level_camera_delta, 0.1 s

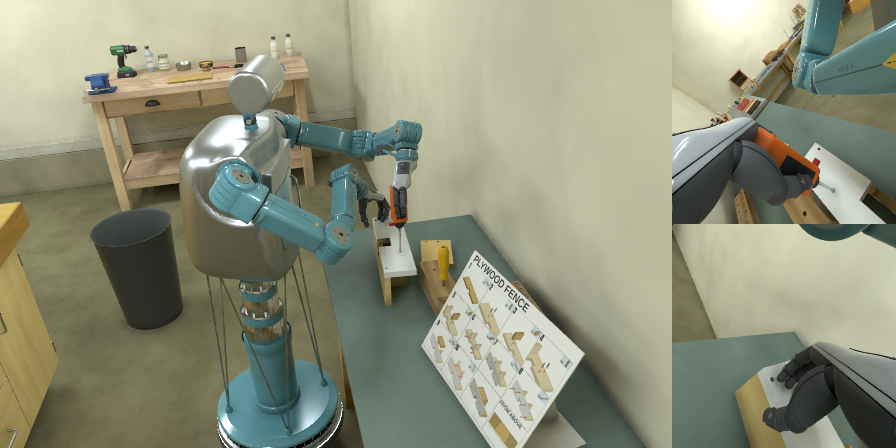R 51 923 1722, 1 100 2, 83 -2 56, 40, tips 15 19 124, 21 74 125, 4 75 125. L 126 790 1532, 0 100 -3, 18 3 98, 32, tips 29 -22 124, 20 -71 125, 4 -66 124. Base. Camera 1055, -4 47 88, 100 8 0

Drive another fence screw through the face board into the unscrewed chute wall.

R500508498499500502500t500500500i500500500m501500501 L500503499501503501485t492462485i500527490m501511496
